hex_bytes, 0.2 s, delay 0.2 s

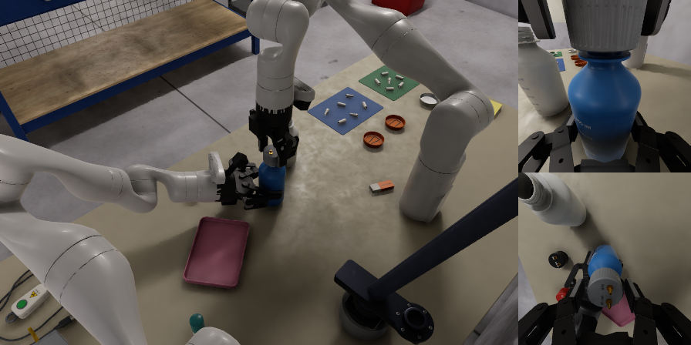R 29 631 645, -1 100 0, 62 0 -78, 58. L 28 743 644, 93 26 27, 28 0 -96, 63. Camera 796, 0 74 68, 100 0 0

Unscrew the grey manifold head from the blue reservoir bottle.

80B8068037EF8149C45218008008018008008005F3
